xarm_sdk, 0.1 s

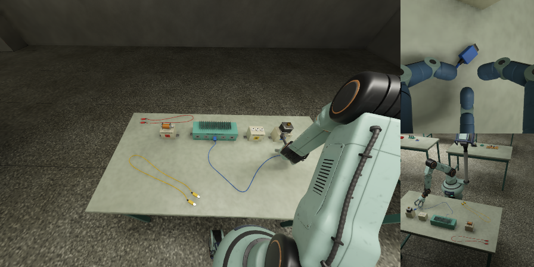R 457 -300 49, 44 -47 -76, -42 -86 29, 28, tips 0 -22 133, 19 11 133, -19 11 133. Base. Camera 45 211 736, 62 1 -78, 1 -100 0
arm.set_servo_cartesian([456.8, -299.6, 48.8, 159.3, -35.5, -13.6])
arm.set_gripper_position(169)
arm.move_thumb(0.0, -22.1, 132.7)
arm.move_index(19.3, 11.0, 132.7)
arm.move_middle(-19.2, 10.7, 132.9)
base.move(0.0, 0.0, 0.0)

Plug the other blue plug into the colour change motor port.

arm.set_servo_cartesian([455.6, -298.6, 46.3, 158.6, -34.9, -13.2])
arm.set_gripper_position(167)
arm.move_thumb(0.0, -21.9, 132.7)
arm.move_index(19.6, 11.1, 132.8)
arm.move_middle(-20.0, 11.3, 132.9)
base.move(0.3, 0.0, 0.0)
